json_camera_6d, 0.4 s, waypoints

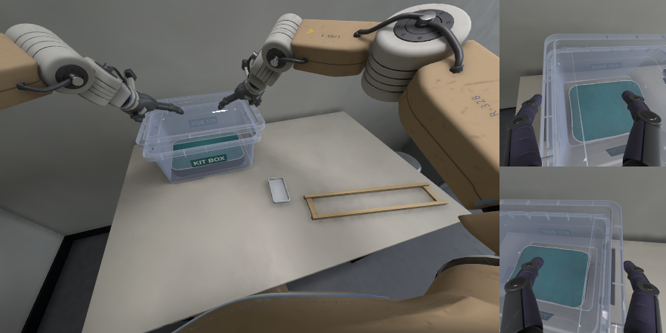R -39 -226 618, -35 5 94, 92 -19 35, 125, tips 0 -70 146, 0 71 146. L -306 -173 570, 1 -2 100, 98 -20 -2, 125, tips 0 70 146, 0 -71 146. Base. Head -15 48. Camera 1321, 0 -67 -75
{"right": {"position": [-0.039, -0.226, 0.618], "rotation": [-0.195, -0.981, -0.017, 0.916, -0.188, 0.353], "gripper": 0.125, "thumb": [0.000, -0.070, 0.146], "index": [0.000, 0.071, 0.146]}, "left": {"position": [-0.306, -0.173, 0.570], "rotation": [-0.197, -0.980, -0.021, 0.980, -0.197, -0.018], "gripper": 0.125, "thumb": [0.000, 0.070, 0.146], "index": [0.000, -0.071, 0.146]}, "base": [0.000, 0.000, 0.000], "head": [-0.260, 0.836]}

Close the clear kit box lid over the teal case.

{"right": {"position": [-0.048, -0.220, 0.622], "rotation": [-0.196, -0.980, -0.021, 0.907, -0.189, 0.376], "gripper": 0.110, "thumb": [0.000, -0.070, 0.146], "index": [0.000, 0.038, 0.151]}, "left": {"position": [-0.300, -0.170, 0.574], "rotation": [-0.185, -0.983, -0.018, 0.982, -0.184, -0.029], "gripper": 0.109, "thumb": [0.000, 0.070, 0.146], "index": [0.000, -0.038, 0.151]}, "base": [0.000, 0.000, 0.000], "head": [-0.259, 0.835]}
